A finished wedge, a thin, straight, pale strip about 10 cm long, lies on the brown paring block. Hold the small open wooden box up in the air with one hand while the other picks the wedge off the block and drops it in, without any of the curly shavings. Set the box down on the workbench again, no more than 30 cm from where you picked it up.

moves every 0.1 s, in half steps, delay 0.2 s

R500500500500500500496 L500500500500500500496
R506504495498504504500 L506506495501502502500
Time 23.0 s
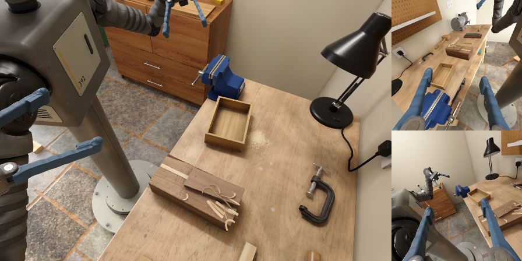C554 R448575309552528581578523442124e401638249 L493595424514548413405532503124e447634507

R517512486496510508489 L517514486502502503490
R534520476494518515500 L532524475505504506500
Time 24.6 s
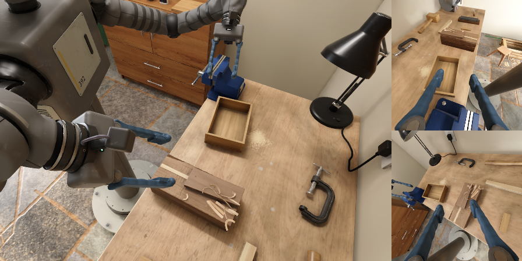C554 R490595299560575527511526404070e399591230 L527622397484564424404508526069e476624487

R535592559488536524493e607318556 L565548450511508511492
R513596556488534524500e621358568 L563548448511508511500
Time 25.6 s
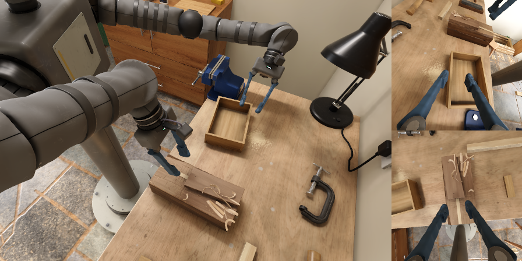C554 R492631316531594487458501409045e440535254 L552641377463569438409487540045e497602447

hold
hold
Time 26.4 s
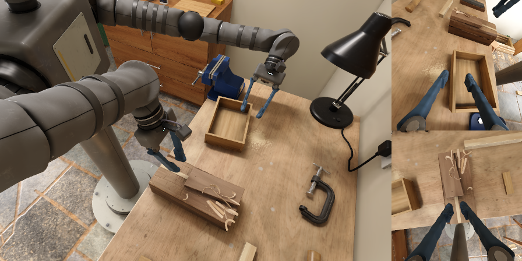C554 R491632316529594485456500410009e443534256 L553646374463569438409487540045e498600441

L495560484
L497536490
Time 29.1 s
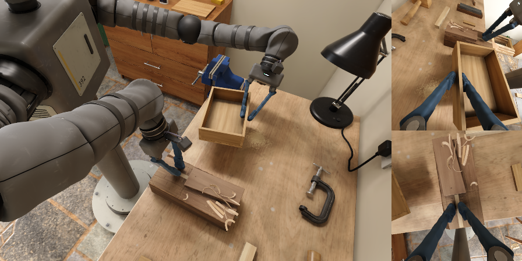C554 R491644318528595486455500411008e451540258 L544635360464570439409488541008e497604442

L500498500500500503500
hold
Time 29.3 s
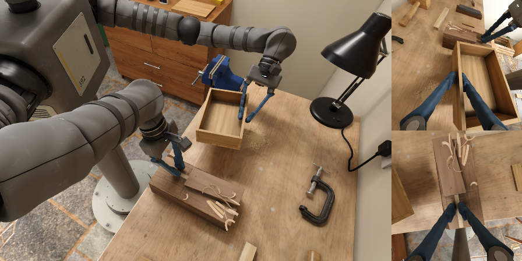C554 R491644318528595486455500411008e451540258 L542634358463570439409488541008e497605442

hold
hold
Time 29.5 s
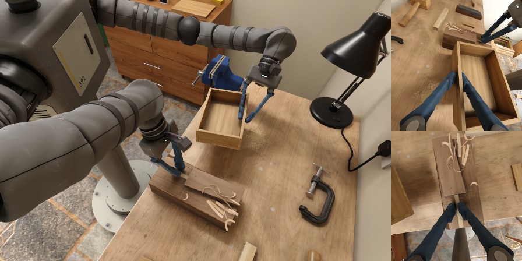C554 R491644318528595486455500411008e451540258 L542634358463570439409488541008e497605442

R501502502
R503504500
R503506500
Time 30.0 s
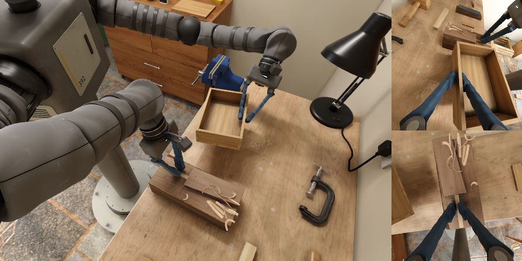C554 R491645318528595486455500411008e452540258 L542634358463570439409488541008e497605441

R500508500
R500508500
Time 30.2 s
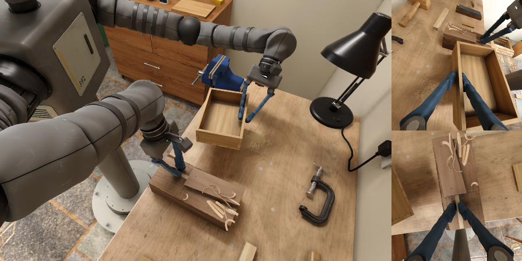C554 R491645318528595486455500411008e452540258 L542634358463570439409488541008e497605441

R500506500
R500500500
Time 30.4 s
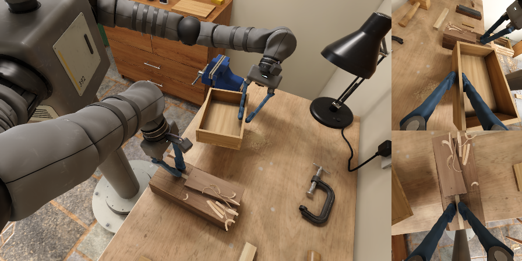C554 R492646318528595486455500411008e452541258 L542634358463570439409488541008e497605441

hold
hold
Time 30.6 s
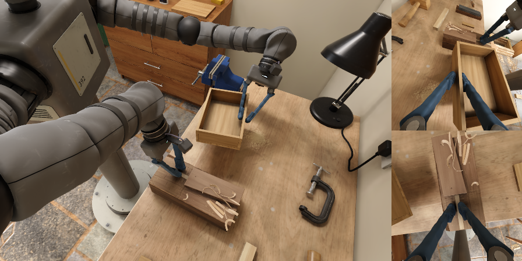C554 R492646318528595486455500411008e453541259 L542634358463570439409488541008e497605441

hold
hold
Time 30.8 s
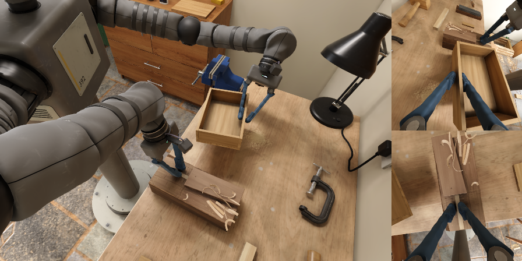C554 R492646318528595486455500411008e453541259 L542634358463570439409488541008e497605441

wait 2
R499502498
R499504498
R498504497
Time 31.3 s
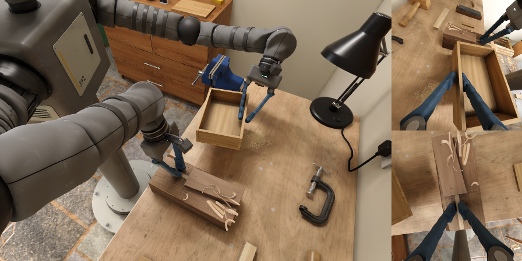C554 R492646318528595486455500411008e453541258 L542634358463570439409488541008e497605441

R498504497
R496506495
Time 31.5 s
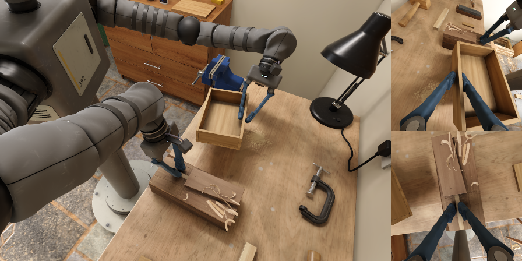C554 R491646318528595486455500411008e453541258 L542634358463570439409488541008e497605441

R496506495
R496506495
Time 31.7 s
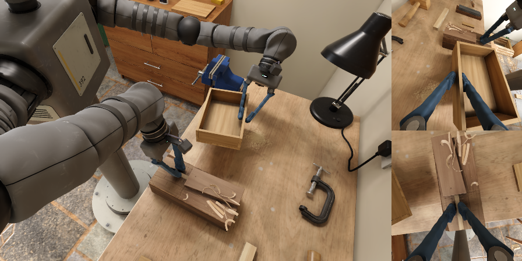C554 R491646317528595486455500411007e452541258 L542634358463570439409488541008e497605441

R498506494
R497504492
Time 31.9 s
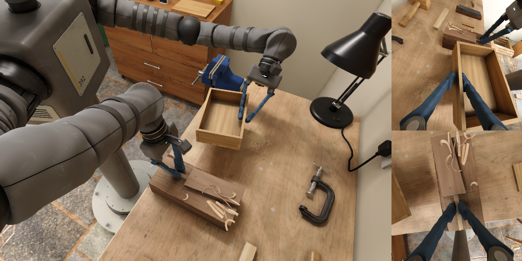C554 R491646317528595486455500411008e452541258 L542634358463570439409488541008e497605441

R495504491
R495502491500500500492
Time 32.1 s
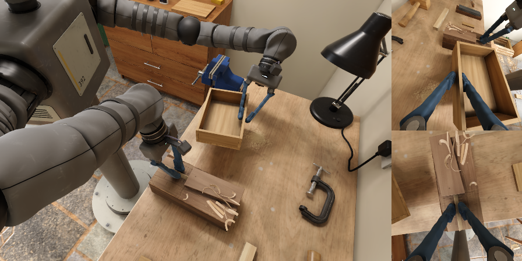C554 R491646317528595486455500411008e452541258 L542634358463570439409488541008e497605441

hold
hold
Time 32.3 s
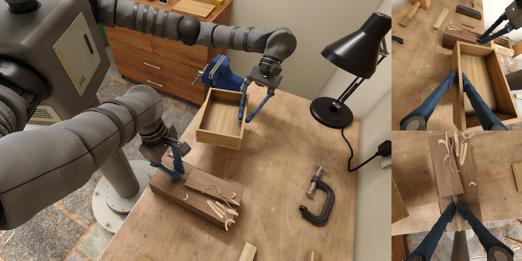C554 R490647316528595486455500411008e451542257 L542634358463570439409488541008e497605441

R499502498
hold
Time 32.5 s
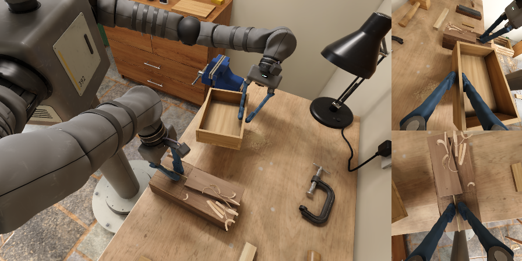C554 R490647315528595486455500411008e450542256 L542634358463570439409488541008e497605441

hold
hold
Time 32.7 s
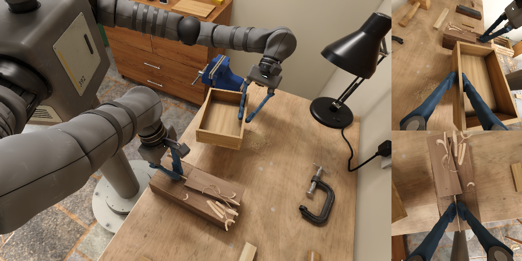C554 R490647315528595486455500411001e450542256 L542634358463570439409488541008e497605441

hold
R501476502
R506448505500498500500
R520420522501488494500
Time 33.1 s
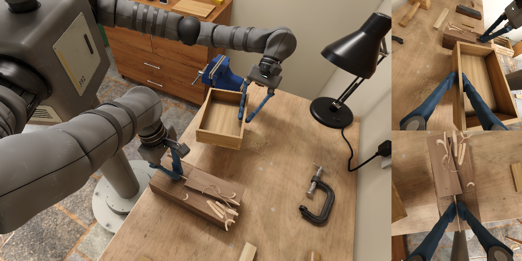C554 R490647315528595486455500411001e450542256 L542634358463570439409488541008e497605441

R532408541500478490500
R544408557500468487500
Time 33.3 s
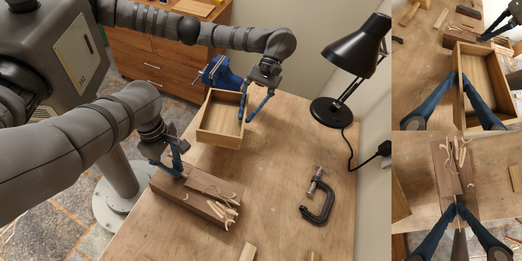C554 R491641316528595486456500410001e448540256 L542634358463570439409488541008e497605441

R552412566501462484500
R552420571502458483500
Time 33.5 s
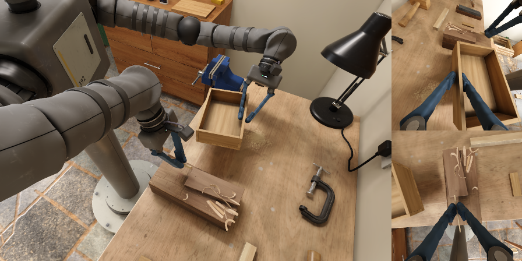C554 R494633320532594488463501407001e446536257 L542634358463570439409488541008e497605441

R552430571502456480500e500484513
R551442572502456480500e507492512
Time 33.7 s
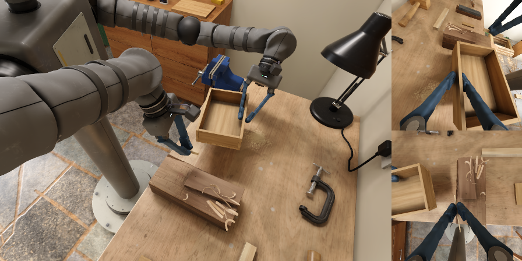C554 R498625326538592493474503403001e445532260 L542634358463570439409488541008e497605441

R551456572502458480500e515498513
R551470572501458482500
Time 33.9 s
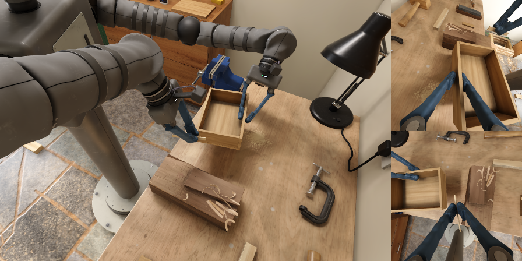C554 R503619332544590499488504401001e445529261 L542634358463570439409488541008e497605441

R554480572501458482500
R554488572502456480500
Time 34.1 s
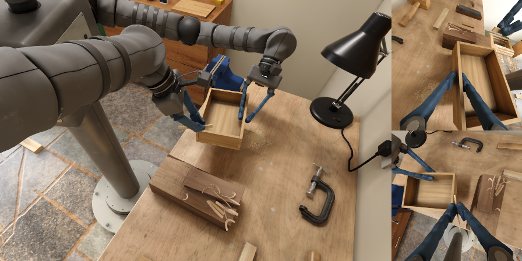C554 R507616339548587505501505400001e446529263 L542634358463570439409488541008e497605441

R552494573502456480500
R551496572502456480500
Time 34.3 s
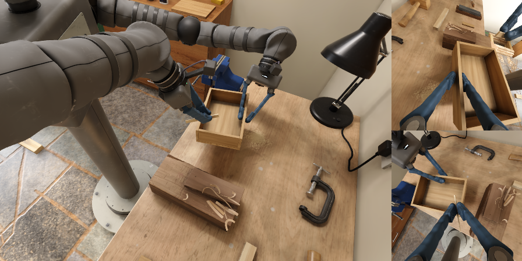C554 R512614345552585511514504401001e449529265 L542634358463570439409488541008e497605441

R551500572502458480500
R550514570502460483500
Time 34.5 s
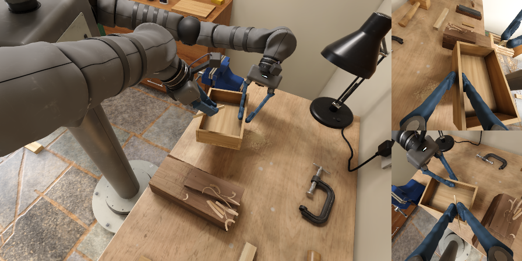C554 R517614352555582519528504404001e452530266 L542634358463570439409488541008e497605441

R545530564502462483500
R533554545501472489500e550552509
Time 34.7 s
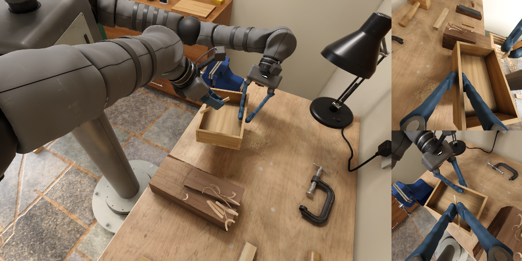C554 R521614358556578526540502408001e455531268 L542634358463570439409488541008e497605441

R517572525502484493500
R506576508
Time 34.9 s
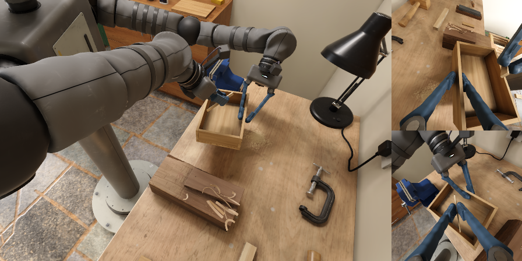C554 R525616364556576533550500414001e459534270 L542634358463570439409488541008e497605441

R501566502
R500542500
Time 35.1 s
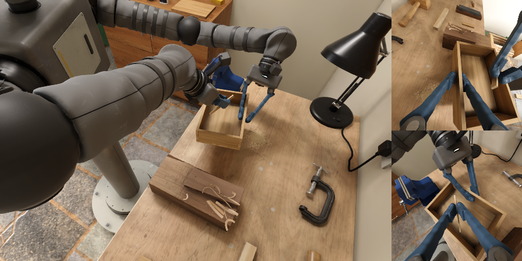C554 R527623366556575536554500416001e463539271 L542634358463570439409488541008e497605441

hold
hold
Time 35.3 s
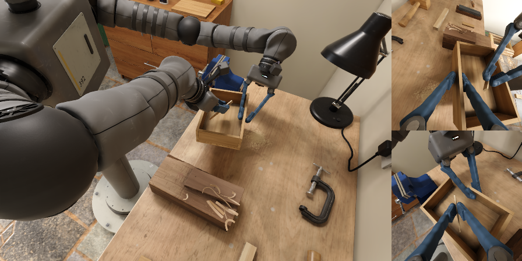C554 R527629366556574536554500416001e466543271 L542634358463570439409488541008e497605441

hold
R500500500500500500524
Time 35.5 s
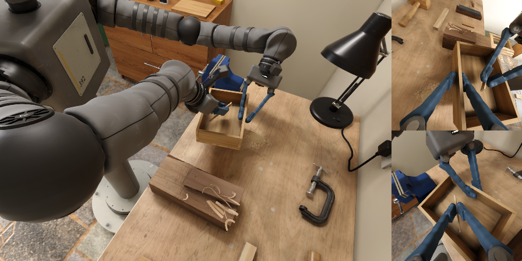C554 R527630366556574536554500416001e467545271 L542634358463570439409488541008e497605441

hold
hold
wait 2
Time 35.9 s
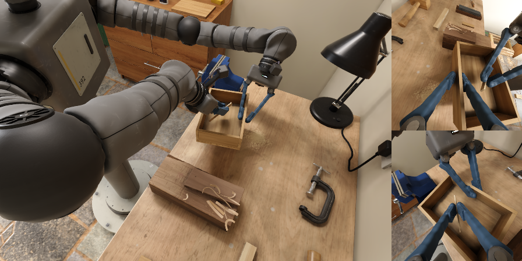C554 R527630366556574536554500416001e467545271 L542634358463570439409488541008e497605441

hold
R499496498
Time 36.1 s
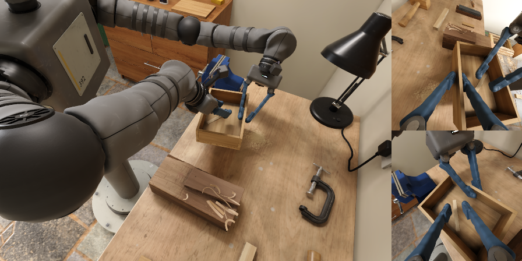C554 R527630366556574536554500416030e467545271 L542634358463570439409488541008e497605441

R495480496
R489458493500500500503 L502500503
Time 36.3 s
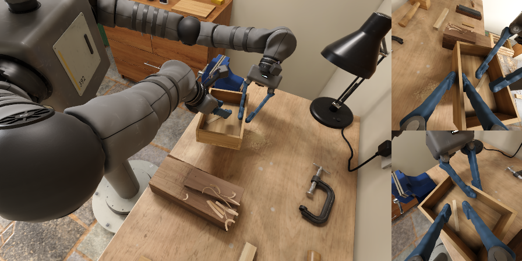C554 R527630366556574536554500416030e467545271 L542634358463570439409488541008e497605441

R488430484 L511504514
R487414470500500500514 L523512530
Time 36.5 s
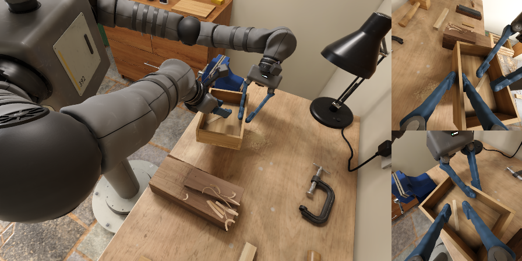C554 R526628366556574536554500416030e467544271 L542634358463570439409488541008e497605441

R496416442 L540524548
R506430419500500500525 L548540559
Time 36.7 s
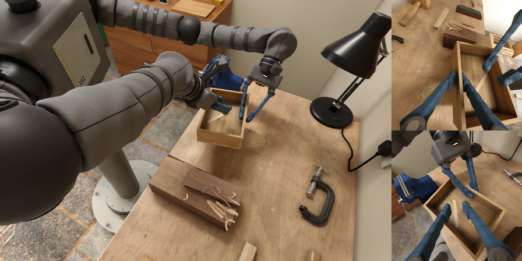C554 R525624365556574536554500416030e463541269 L543635359463570439409488541008e497604441

R515444405 L545564551
R517454405500500500530 L531584537
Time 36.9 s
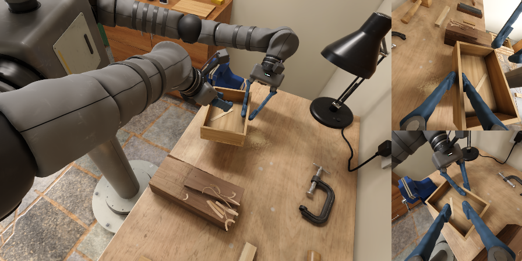C554 R525614359556574536554500416030e457537266 L547637364463570439410488541008e497603441

R514464421 L515590519
R510474441 L503582508
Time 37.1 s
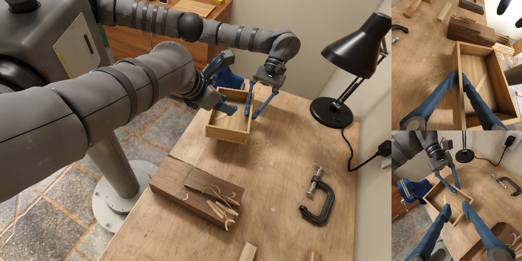C554 R526609350556574536554500416033e450536260 L551643369463569438410488541008e498601440

R507488467 L500562503
L498542501
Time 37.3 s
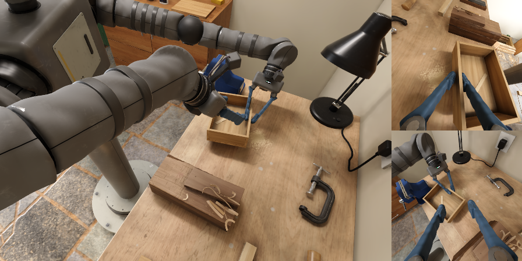C554 R528606343556574537554500416060e444537255 L552652370463569438410488541008e497602437

R502498496 L500524500
Re502504499
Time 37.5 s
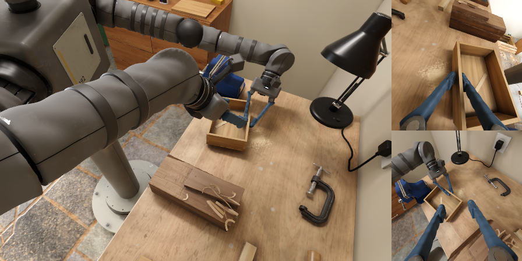C554 R528605341556574537554500416060e441538253 L552657370463570438410488541008e497603435

hold
hold
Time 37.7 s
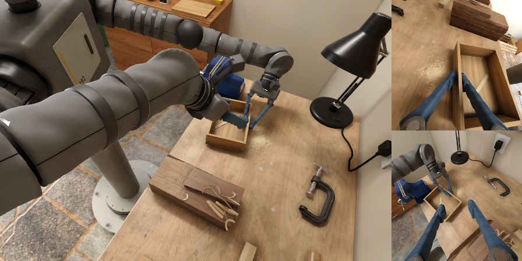C554 R528605340556574537554500416060e441538253 L552659370463570439409487540008e497603433

hold
L498500501499500498537
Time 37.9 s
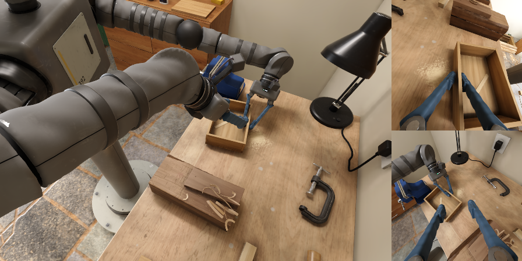C554 R528605340556574536554500416060e441538252 L552659370463570439409487540007e497603432

hold
hold
hold
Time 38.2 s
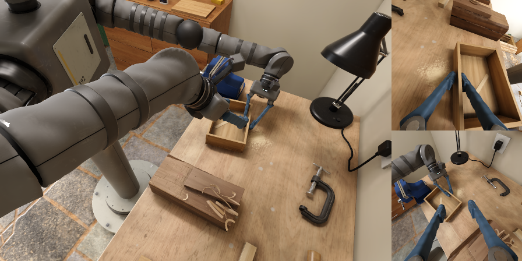C554 R528605340557574536554500416060e441538252 L552659370463570439409487540007e497603433

hold
hold
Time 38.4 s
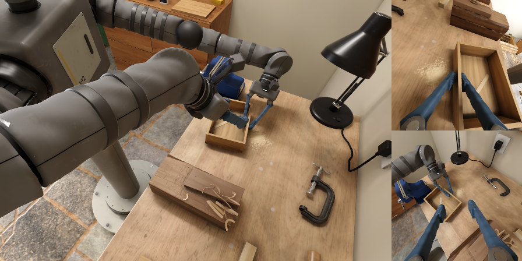C554 R528605340557574536554500416060e441538252 L552659370463570438409488540007e497605434

hold
hold
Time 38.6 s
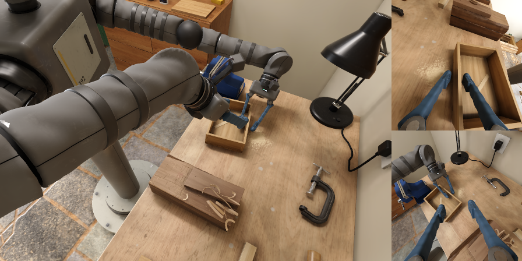C554 R528605340557574536554500416060e441538252 L552659370463570438409488540042e497605434

L501496502
L503480508
L505456514500500500503
